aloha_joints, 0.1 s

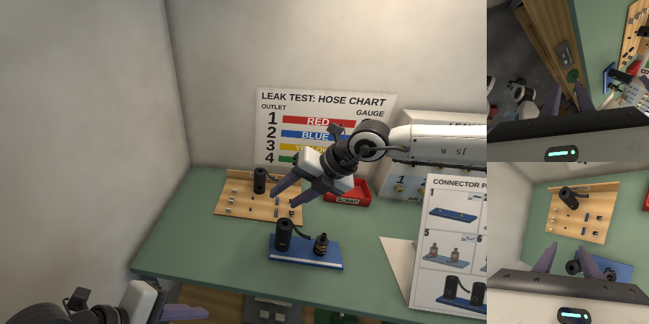R joints 106 59 -117 104 -85 42 -116, 557 -227 142, 42 36 -83, -27 -83 -49, 54. L joints 2 14 -21 130 41 -94 88, 354 26 47, 20 -60 -78, 68 -49 55, 35. Torso joints 385. Base. Camera 156 -20 553, 80 -19 -56, -23 -97 0
[0.040, 0.238, -0.369, 2.267, 0.709, -1.633, 1.527, 0.27, 1.857, 1.038, -2.041, 1.811, -1.489, 0.737, -2.020, 0.43, 0.385, 0.000, 0.000, 0.000]

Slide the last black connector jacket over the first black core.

[0.041, 0.238, -0.369, 2.267, 0.711, -1.635, 1.528, 0.27, 1.872, 0.989, -2.070, 1.738, -1.421, 0.723, -1.907, 0.43, 0.385, 0.000, 0.000, 0.000]
